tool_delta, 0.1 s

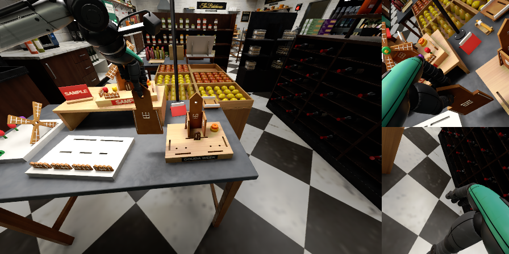R 470 157 152, 0 100 1, 56 -1 83, 96, tips 15 -12 123, 21 106 124, 4 106 125, -13 107 122, -28 104 102. L -158 170 387, 1 100 1, 3 0 -100, 2, tips 15 -39 125, 24 -56 126, 6 -56 126, -10 -42 56, -22 -42 51. Base. Head -4 30. Camera 450, 1 63 78, 100 -1 0

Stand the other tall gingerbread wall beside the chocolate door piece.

R500500500500500500500 L567506490501501497498t501484494i498508497m500508496r500500501l501500501
